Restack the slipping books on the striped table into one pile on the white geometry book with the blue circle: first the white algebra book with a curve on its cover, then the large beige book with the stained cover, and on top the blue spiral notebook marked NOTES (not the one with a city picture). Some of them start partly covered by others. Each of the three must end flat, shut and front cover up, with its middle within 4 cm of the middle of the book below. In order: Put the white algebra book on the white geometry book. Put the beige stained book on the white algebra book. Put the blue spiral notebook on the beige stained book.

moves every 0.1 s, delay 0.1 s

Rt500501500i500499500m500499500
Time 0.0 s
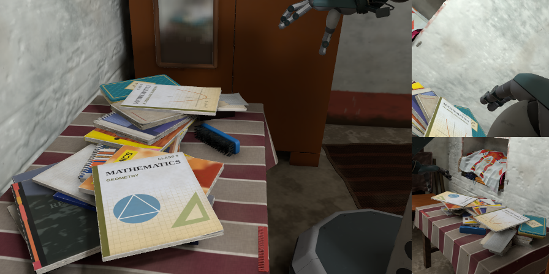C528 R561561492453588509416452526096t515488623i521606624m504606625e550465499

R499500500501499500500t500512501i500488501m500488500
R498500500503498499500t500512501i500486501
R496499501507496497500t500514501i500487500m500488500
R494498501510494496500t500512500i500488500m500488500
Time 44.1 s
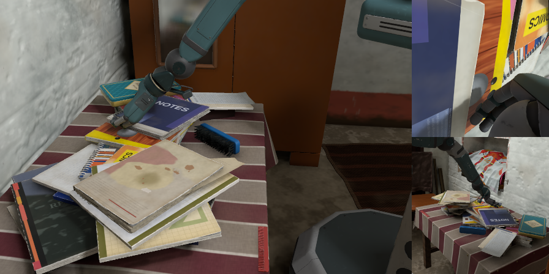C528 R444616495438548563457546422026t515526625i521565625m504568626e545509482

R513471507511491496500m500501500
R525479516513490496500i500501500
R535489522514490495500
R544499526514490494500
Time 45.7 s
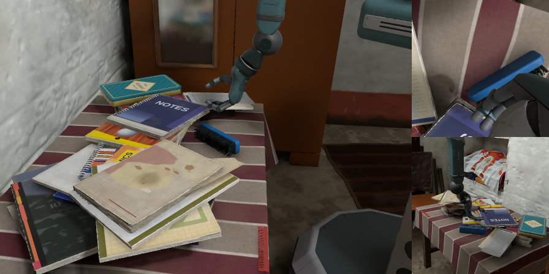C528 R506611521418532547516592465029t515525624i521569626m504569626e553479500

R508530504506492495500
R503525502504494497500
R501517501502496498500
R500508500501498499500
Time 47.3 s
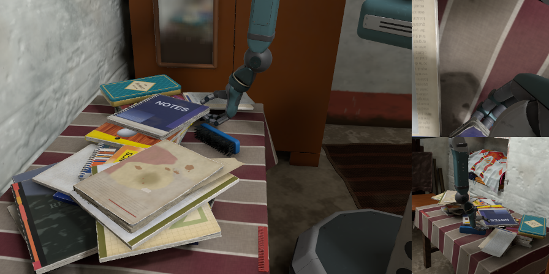C528 R501625526415535539527593477029t515525624i521569626m504569626e550492504

hold
Rt501506500i500494500m500494500
hold
Ri500494500m500494500
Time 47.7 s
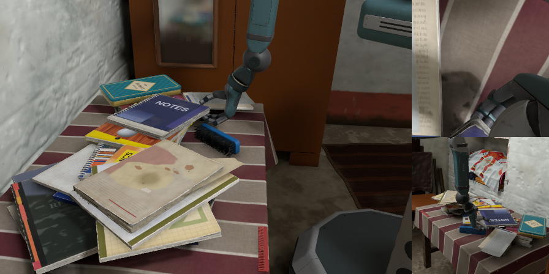C528 R501625526415535539527593477024t515527625i521566626m504566626e550493504

Rt500505500i500493500m500494500
Ri500494500m501498500
Rt500504500m501499499
Rt500505500i500499499
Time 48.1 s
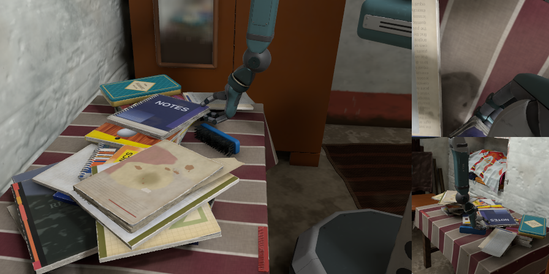C528 R501625526415535539527593476014t515533625i521560626m504562626e550493504

Rt500506498i500492497m500495498
Rt502518493i499484494m500490496
Rt503528486i498477490m500486494
Rt504531485i498476489
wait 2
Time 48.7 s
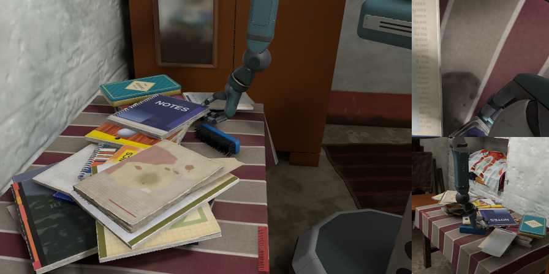C528 R501625526415535539527593477009t514536623i519559625m504561625e550493505

R500497499500500502500t505529486
R500494499501500504500
R501488499502501508500
R501484499503501512500
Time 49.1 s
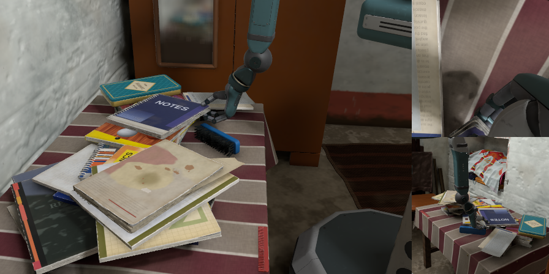C528 R501624526414532539525594477009t515536624i521559625m504560625e550492504

R502481499503502516500
R502479499503503518500t505531486i499479491
R502478499503503519500
R502477499503503520500t507533484i499483492m501489496
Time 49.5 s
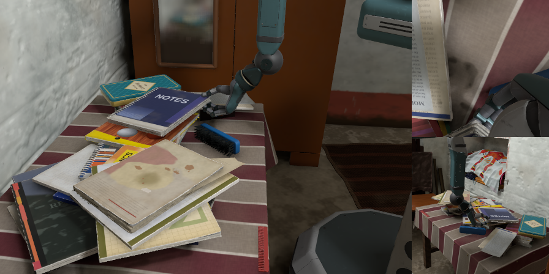C528 R501616526410513543505598481008t513534624i521555624m504559625e550492504

R502478499503502520500t509535483i498486493
R501478499502502519500i496488494
R501483499501502516500t512534485i494491496m500485494
R500487499501501512500t515533484m499482492
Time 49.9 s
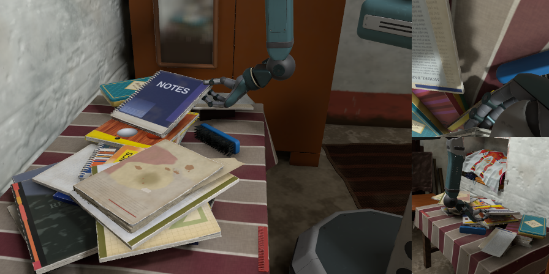C528 R502607526412489545480597484009t508533624i524550623m506564626e550495504

R500493499501500508500
Rt518533484i498489495m499481492
hold
Rt520534484
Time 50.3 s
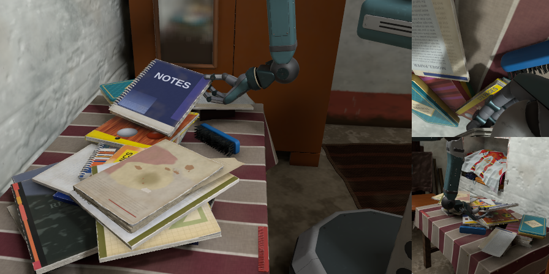C528 R502603526414479546470594486009t506534623i520551623m504565626e550497504

hold
R499499498499500503500
R499498498498500503500t522534483i501490495
R499497498496501503500
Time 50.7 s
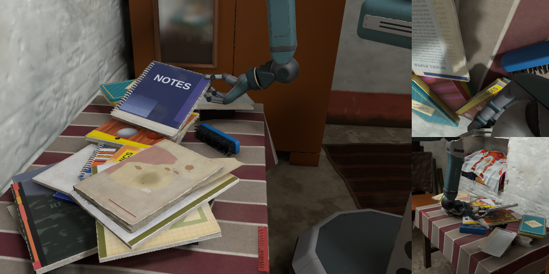C528 R502603526414479546470594486009t506534623i519551623m504565626e550497504

R500496498493502502500t523535483
R500494498491503501500
R499492498489503500500t522534483i498488495m500480492
R499492497489504500500
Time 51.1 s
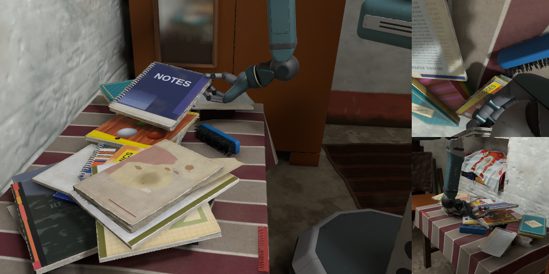C528 R502602526415483550469593480009t508534623i522552623m504565626e550494504

R499493497490503500500
R499495498492503501500
R499497498
R499498498497500502500
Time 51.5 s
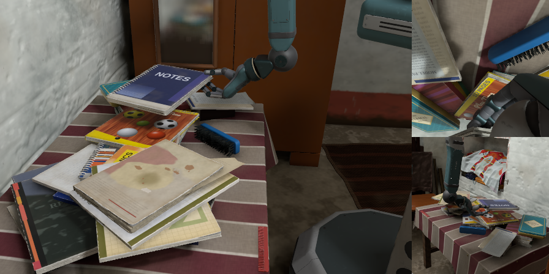C528 R502600526417492556471591470010t509534624i520553624m504564627e551488503

hold
hold
R499498496
R498498494500498502500
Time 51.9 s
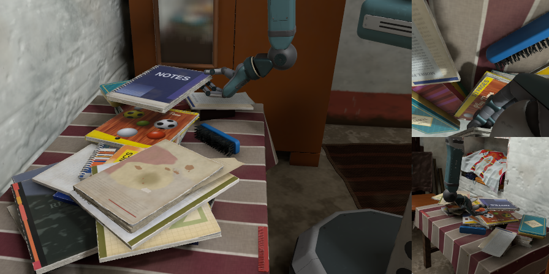C528 R502600526418493556471590469010t509534624i520553624m504564627e551487503

R497497489500497502500
R496496484500496502500
R495495478501494501500
R494496473501493501500t522535482i499489495m501481491
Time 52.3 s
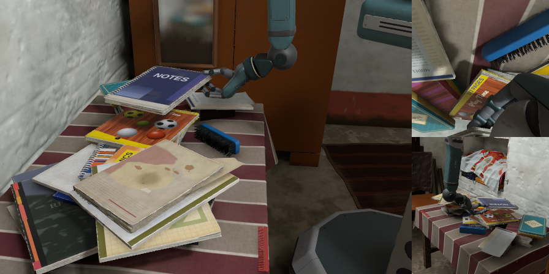C528 R501599523416493554472591468010t509534624i520553624m504564627e551486501

R493496468501492501500
R493495464500491502500
R493494460500491502500
R494494456499490502500
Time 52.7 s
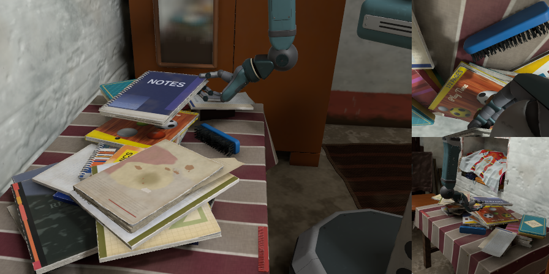C528 R498598511411493544477592468010t509534624i520553624m505564627e549485494

R495495453499489502500m500480490
R497495451499489502500
R499494451499489502500
R500494451499489502500
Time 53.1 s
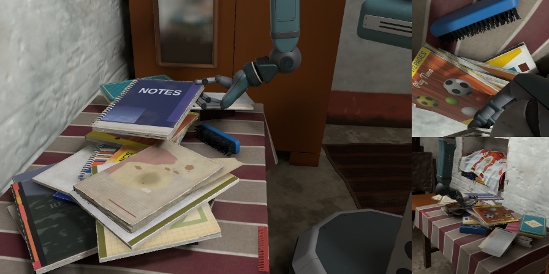C528 R496596493405493532481592466010t509534624i520553624m505564627e549483483

R502496452499490502500
R503498455499490502500
R505500457499491502500
R505502460499491502500i500490496
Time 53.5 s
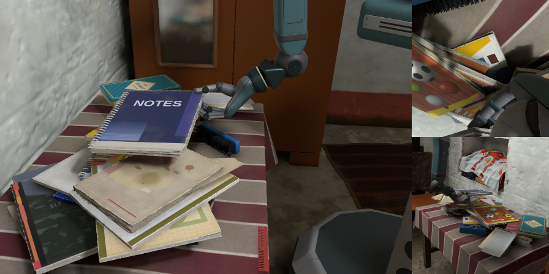C528 R497595474402493518486592464010t509534624i520553624m505564626e549482471

R506504464499492502500
R505507469500492501500
R505511477503493499500
R504516485505494497500
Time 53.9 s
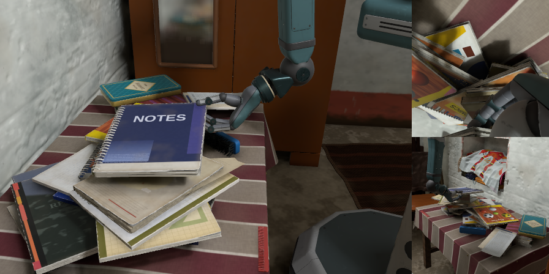C528 R498597460401493507491593464010t510534624i520553624m505564626e550484463

R502519492507494496500
R501520496508494495500
R501520498509494494500i500487495
R501518499508495495500i499485494m500484492
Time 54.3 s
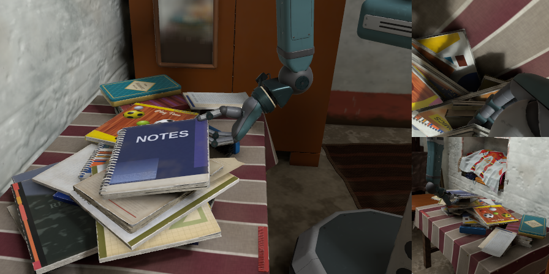C528 R499605456400499498500597474010t515534624i520556625m505561626e549488460

R501514499507495495500t514534482i499483493
R501510498506496496500
R500505498504497497500
R500503498502498497500t512532484i498480492m500486493
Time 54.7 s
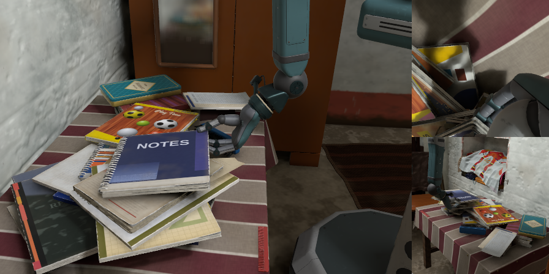C528 R499611456401507491508599486008t519535623i522558626m504560625e548490461

hold
R501500497
Rt510531484i499480491m502487494
hold
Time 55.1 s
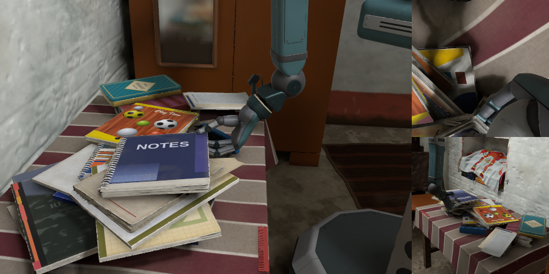C528 R499612456401510490511599489008t520536623i520558626m502560625e548490461

hold
R500500495
R498500494t509531485m501486493
R497500493499499500500
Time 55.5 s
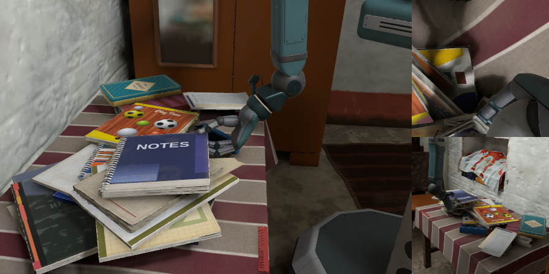C528 R499613456401510489511599489008t520536623i518558626m504560625e548490461

R497499493t508531485
hold
R499499496
Rt507531485
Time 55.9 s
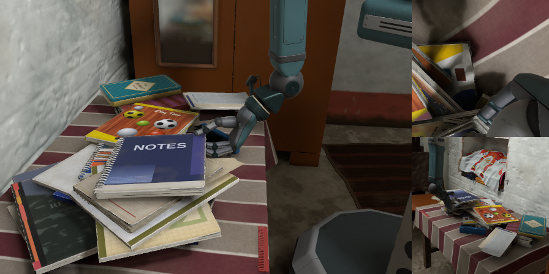C528 R498612455401510489511599489008t519536623i518558626m504560625e549490461

hold
R501500497500500498500t505523490i502484494m500490495
Rt502508497i501495498m500496498
Rt501499500i499501500m500501500
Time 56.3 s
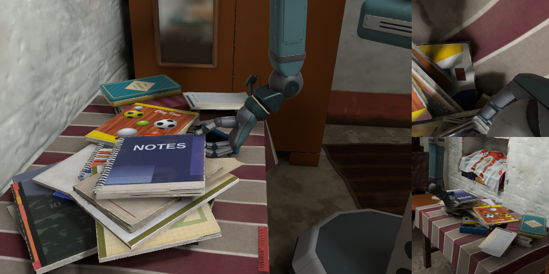C528 R498613455401511489512599489008t519536623i518558626m504560625e549489460

R501500497499500500500t501496500i499503500m501502500
Rt501495500i499504499m500503499
Rt499489501i501510499m500509499
Rt497491501i501510499m500509499
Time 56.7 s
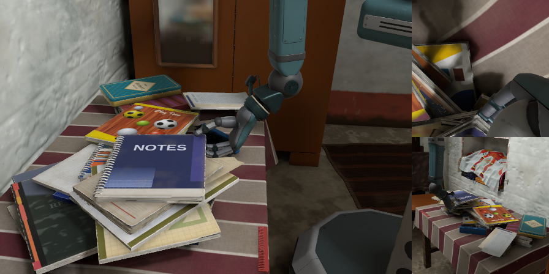C528 R498613454401511489513599489016t519533623i518563626m504565626e549489460

Ri503507499m501506499
Rt498499500i502501500m501499500
R504500501i502498500m500497500
R508500501t499500500
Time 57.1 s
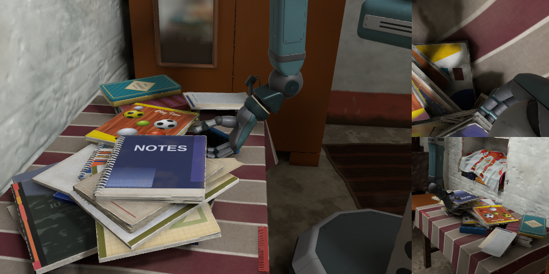C528 R498613454401511489513599489033t516524624i520572625m504572625e549489460

R513500502
R517500503
R516500503
R512500502
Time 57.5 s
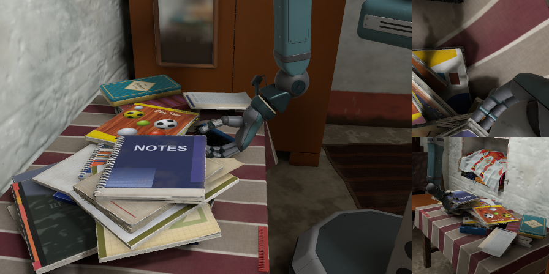C528 R503613455401511488513599488031t516524624i521570625m504570625e549489460

R506500501
hold
hold
R503499501
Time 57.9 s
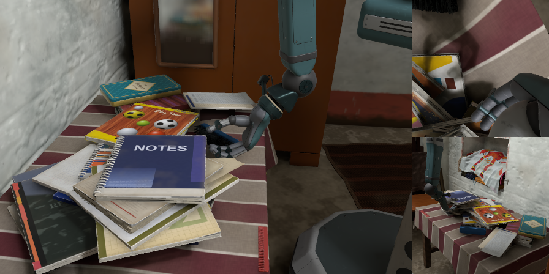C528 R506613455401511488513599488031t516524624i521570625m504570625e549489460

R508497501t500498500i500502500m500502500
R513493500499500501500
R516488497498500501500t500493500i500506500m500507500
R516480490496500501500t500491500i500508500m500508500
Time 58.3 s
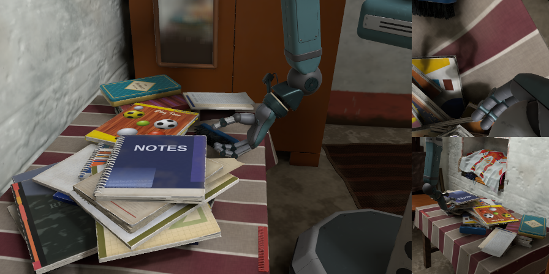C528 R510611455401511488512598487034t515522624i521572625m504572625e549488459

R514474484494500502500t500494500i500505500m500505500
R510471480493500502500t500488500i500512500m500512500
R506472479493500502500t500495500i500505500m500505500
R503478482494500501500t500489500i500511500m500511500
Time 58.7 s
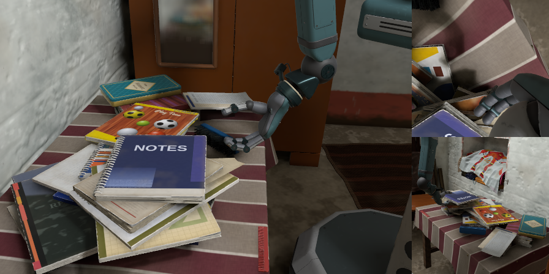C528 R515600449401508487511597479057t515511624i521583625m504583625e553481455

R502486488496500501500
R501494494
hold
R500499499
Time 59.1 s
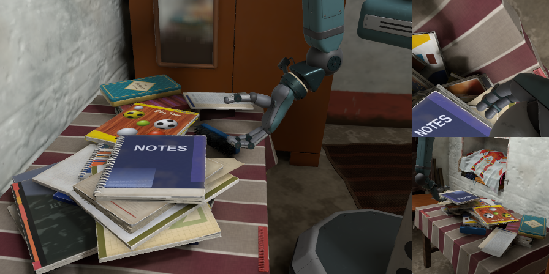C528 R515595445401507487510596475072t515503624i521591625m504591625e556475452

R500499500500500500500
R500500500
hold
hold
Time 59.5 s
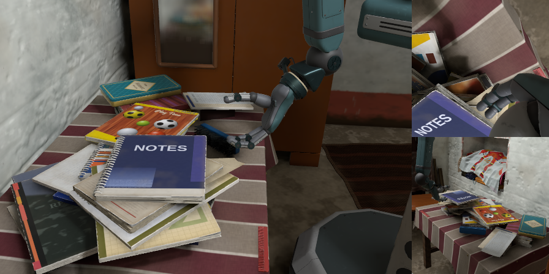C528 R515595445401507487510596475073t515503624i521591625m504591625e556475452

hold
hold
hold
hold
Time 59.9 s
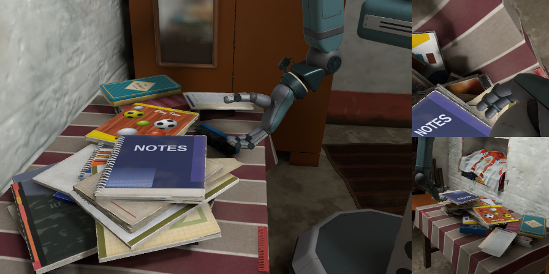C528 R515595444401506487510596475073t515503624i521591625m504591625e556475452

hold
hold
hold
hold
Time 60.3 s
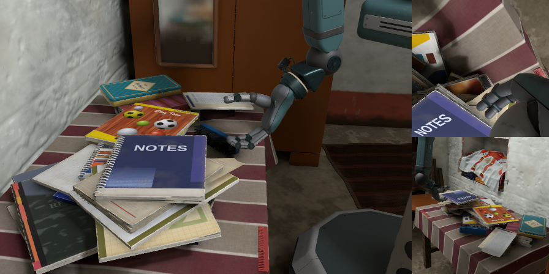C528 R515595444401506487510596475073t515503624i521591625m504591625e556475452

done
